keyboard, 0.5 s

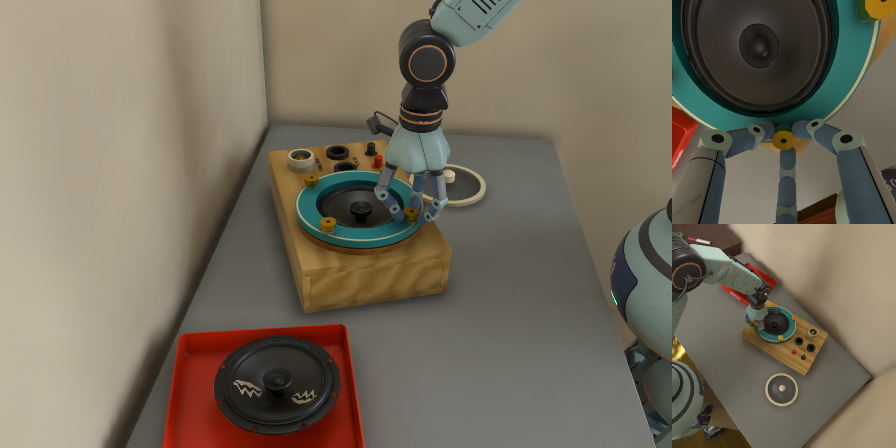R 121 554 822, 0 100 0, 98 0 21, 23, tips 0 -21 147, 17 9 146, -14 13 146. Base. Camera 688, 0 58 82, 100 -1 0

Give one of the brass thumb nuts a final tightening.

> a31 r30 w20 q41 z11 thumb 0 -2 0 index 3 3 0 middle -6 0 0
